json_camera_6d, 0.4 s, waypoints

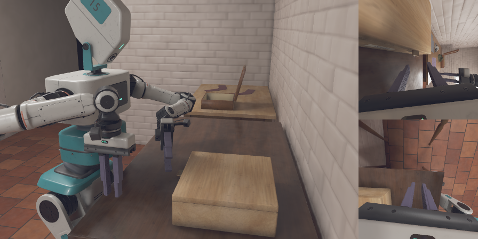R -183 196 905, 0 96 28, -96 -8 28, 22. L -37 150 1159, 8 65 -75, 6 -76 -65, 56. Base. Camera 1416, 0 -96 -28
{"right": {"position": [-0.183, 0.196, 0.905], "rotation": [-0.295, 0.268, -0.917, -0.956, -0.079, 0.284], "gripper": 0.022}, "left": {"position": [-0.037, 0.150, 1.159], "rotation": [0.995, -0.009, 0.095, 0.056, -0.756, -0.652], "gripper": 0.056}, "base": [0.000, 0.000, 0.000]}

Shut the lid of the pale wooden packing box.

{"right": {"position": [-0.183, 0.197, 0.905], "rotation": [-0.295, 0.268, -0.917, -0.956, -0.079, 0.284], "gripper": 0.022}, "left": {"position": [-0.057, 0.080, 1.178], "rotation": [0.995, -0.009, 0.095, 0.056, -0.756, -0.652], "gripper": 0.070}, "base": [0.000, 0.000, 0.000]}
